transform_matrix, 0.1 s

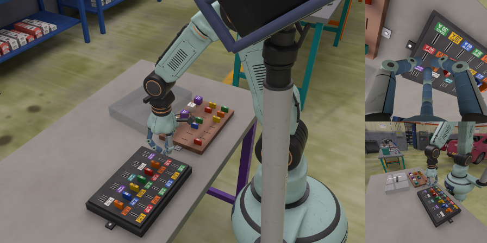R 336 32 96, -2 1 -100, 0 100 1, 16, tips 0 -17 145, 12 11 145, -11 10 144. Base. Camera -170 766 904, 40 -68 -62, -86 -51 0
matrix: -1.000 -0.001 -0.022 0.336 -0.001 1.000 0.009 0.032 0.022 0.009 -1.000 0.096; gripper: 0.016; thumb: 0.000 -0.017 0.145; index: 0.012 0.011 0.145; middle: -0.011 0.010 0.144
base: 0.000 0.000 0.000

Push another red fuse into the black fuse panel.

matrix: -1.000 -0.001 -0.019 0.320 -0.001 1.000 0.002 -0.019 0.019 0.002 -1.000 0.099; gripper: 0.022; thumb: 0.000 -0.019 0.146; index: 0.016 0.011 0.146; middle: -0.016 0.010 0.146
